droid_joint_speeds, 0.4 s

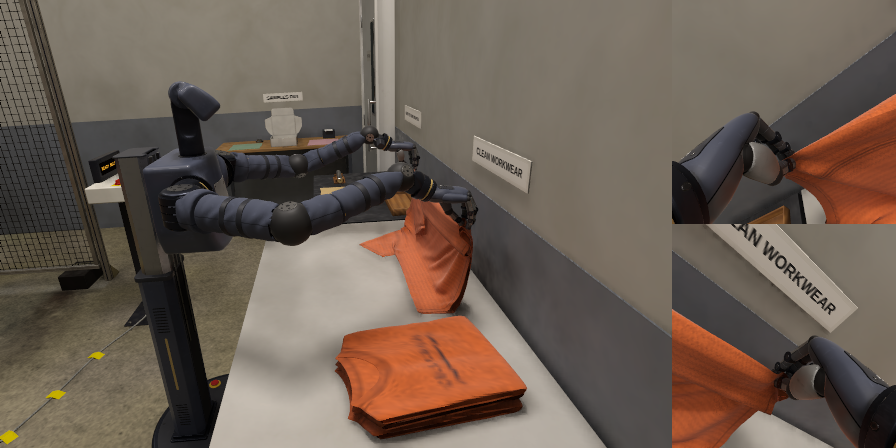R joints 90 35 -80 69 -132 50 -135, 790 -234 1090, 39 0 -92, 92 0 39, 0, tips 16 41 125, 27 51 125, 5 53 126, -13 47 122, -28 49 110. L joints 75 37 -43 57 49 -52 9, 799 376 1096, 40 0 -92, -92 0 -40, 0, tips 16 -32 124, 21 -47 125, 5 -47 125, -13 -47 122, -28 -49 110. Torso joints 680. Base. Camera 415 -1249 1499, 3 93 -36, 100 -6 -5

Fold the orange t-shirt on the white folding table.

[-0.04, 0.00, -0.01, 0.00, -0.04, -0.05, 0.03, 1.00, 0.000, 0.000, 0.000, 0.000, 0.000, 0.000, 0.000, 0.000, 0.000, 0.000, 0.000, 0.000, 0.000, 0.000, 0.000, -0.06, 0.00, 0.00, -0.02, -0.01, 0.05, -0.01, 1.00, 0.000, 0.000, 0.000, 0.000, 0.000, 0.000, 0.000, 0.000, 0.000, 0.000, 0.000, 0.000, 0.000, 0.000, 0.000, 0.000, 0.000, 0.000, 0.000]
